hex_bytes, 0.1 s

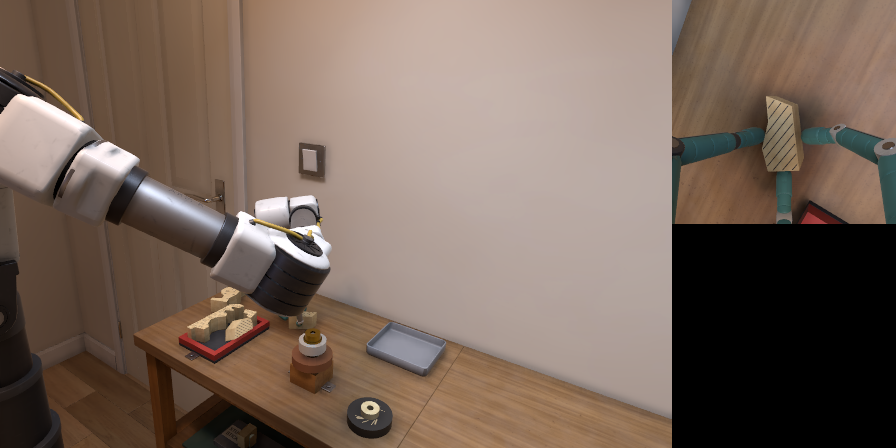R -79 564 953, 16 97 20, -59 26 -76, 40, tips 0 -27 199, 22 13 200, -22 13 199. Base. Camera 1394, 1 31 95, 100 -4 0

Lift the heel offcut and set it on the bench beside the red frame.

800800800800800800CF58008217FD7D77E97FF81E7E97FF800800800
